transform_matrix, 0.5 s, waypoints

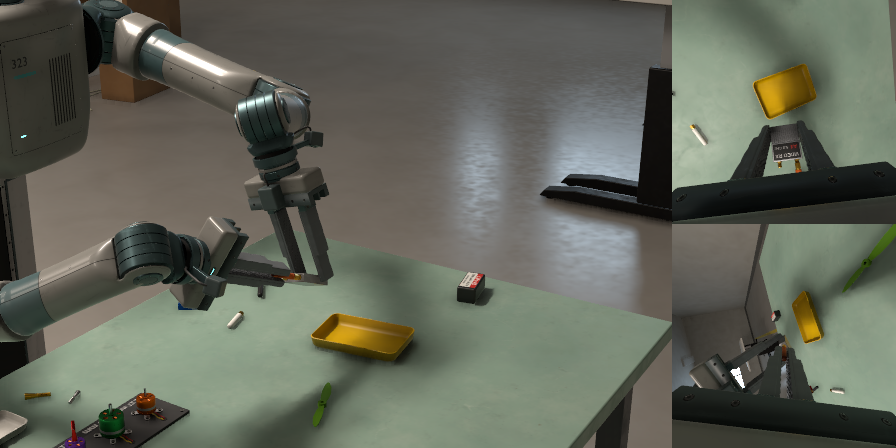R 718 -159 167, 25 88 -41, -41 -29 -87, 8. L 726 -70 136, 30 4 -95, 95 -14 29, 45. Camera 1555 -1459 857, -46 81 -37, 87 49 -1
right matrix: 0.877 -0.410 0.252 0.718 -0.386 -0.286 0.877 -0.159 -0.288 -0.866 -0.408 0.167; gripper: 0.008
left matrix: 0.126 0.947 0.295 0.726 0.989 -0.144 0.039 -0.070 0.080 0.287 -0.955 0.136; gripper: 0.045

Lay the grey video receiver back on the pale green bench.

right matrix: 0.918 0.301 0.257 0.717 -0.088 -0.478 0.874 -0.161 0.386 -0.825 -0.413 0.169; gripper: 0.000
left matrix: 0.128 0.947 0.296 0.726 0.988 -0.146 0.041 -0.069 0.082 0.287 -0.954 0.136; gripper: 0.035
